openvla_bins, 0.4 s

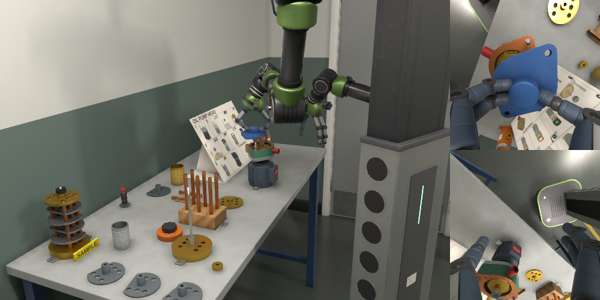R 340 -54 1601, 3 95 31, 41 27 -87, 120, tips 0 -69 145, 12 68 147, -12 68 146. L 115 -73 1625, 5 95 30, -100 5 2, 33, tips 0 25 129, 12 -26 131, -12 -25 130. Base. Camera 646, -3 -95 -30

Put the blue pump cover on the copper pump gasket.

128 128 128 128 128 128 243 128 128 128 128 128 128 128 128 128 146 142 124 128 124 127 37 128 128 128 128 128 128 128 128 128 128 128 128
